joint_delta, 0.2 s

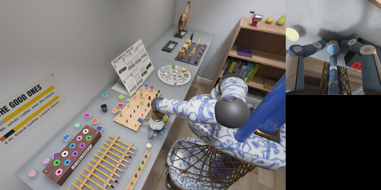R joints -93 66 -63 126 84 55 70, 333 237 26, 0 0 -100, -9 -100 0, 37, tips 0 -27 146, 23 13 147, -23 13 147. Torso joints 579. Base. Camera 178 704 822, 33 -63 -70, -88 -47 2

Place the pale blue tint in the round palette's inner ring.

R501503503500506498497499t500500500i500500500m500500500 B500500500
